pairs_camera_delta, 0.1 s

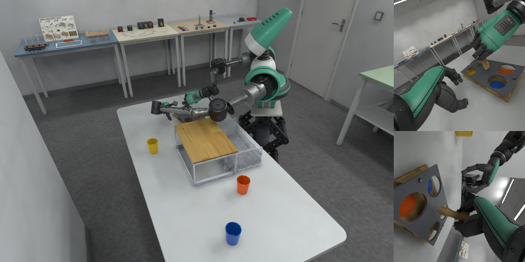R -65 -178 1641, -43 13 89, -83 34 -45, 1, tips 14 38 123, 23 56 124, 6 53 123, -11 43 56, -22 42 51. L -165 -98 1555, 26 57 78, 12 78 -61, 44, tips 15 -17 124, 24 -76 126, 7 -76 125, -10 -40 66, -21 -39 59. Base. Camera 930, -2 -81 -59

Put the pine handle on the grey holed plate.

R: position x=+0 y=+0 z=+1 rotation rx=+3.9 ry=-0.6 rz=+0.7 grip=-1 thumb thumb_x=+0 thumb_y=+2 thumb_z=-1 index index_x=+0 index_y=-2 index_z=-1 middle middle_x=+0 middle_y=+0 middle_z=+0 ring ring_x=+0 ring_y=+0 ring_z=+0 little little_x=+0 little_y=+0 little_z=+0 | L: grip=+1 thumb thumb_x=+0 thumb_y=+0 thumb_z=+0 index index_x=+0 index_y=+0 index_z=+0 middle middle_x=+0 middle_y=+0 middle_z=+0 ring ring_x=+0 ring_y=+0 ring_z=+0 little little_x=+1 little_y=-1 little_z=+0 | base forward=+0 left=+0 turn_left=+0.0
